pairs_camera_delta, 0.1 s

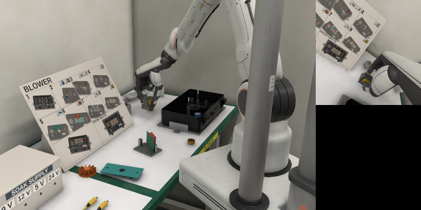R -39 -21 1525, 0 93 37, -87 -18 45, 15, tips 21 42 176, 22 93 178, 9 62 95, -14 57 85, -30 57 76. Camera 632, 0 -93 -37

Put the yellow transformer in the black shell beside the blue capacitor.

position x=+51 y=-24 z=-30 rotation rx=-0.3 ry=-0.4 rz=-0.4 grip=-14 thumb thumb_x=+2 thumb_y=+23 thumb_z=-7 index index_x=+3 index_y=-23 index_z=-7 middle middle_x=+0 middle_y=+0 middle_z=-4 ring ring_x=+0 ring_y=+1 ring_z=-4 little little_x=+0 little_y=+1 little_z=-3
